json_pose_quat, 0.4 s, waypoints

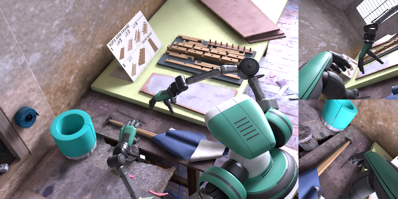R 642 -19 174, 2 6 -100, 90 44 4, 96, tips 15 -12 123, 21 106 124, 4 106 125, -13 107 122, -28 101 104. L 575 215 274, 27 -65 -71, -35 63 -70, 54, tips 15 -13 124, 21 -81 126, 4 -82 125, -13 -82 121, -28 -84 109. Base. Camera -199 782 1445, 53 -46 -71, -74 -67 -12
{"right": {"position": [0.642, -0.019, 0.174], "rotation": [0.009, -0.528, -0.849, -0.032], "gripper": 0.096, "thumb": [0.015, -0.012, 0.123], "index": [0.021, 0.106, 0.124], "middle": [0.004, 0.106, 0.125], "ring": [-0.013, 0.107, 0.122], "little": [-0.028, 0.101, 0.104]}, "left": {"position": [0.575, 0.215, 0.274], "rotation": [0.057, -0.218, 0.900, -0.374], "gripper": 0.054, "thumb": [0.015, -0.013, 0.124], "index": [0.021, -0.081, 0.126], "middle": [0.004, -0.082, 0.125], "ring": [-0.013, -0.082, 0.121], "little": [-0.028, -0.084, 0.109]}, "base": [0.000, 0.000, 0.000]}

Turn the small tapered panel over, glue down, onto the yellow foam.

{"right": {"position": [0.624, -0.075, 0.197], "rotation": [-0.065, -0.550, -0.832, 0.036], "thumb": [0.014, -0.013, 0.122], "little": [-0.028, 0.104, 0.102]}, "left": {"position": [0.575, 0.206, 0.275], "rotation": [0.079, -0.190, 0.902, -0.379], "thumb": [0.015, -0.012, 0.124]}}
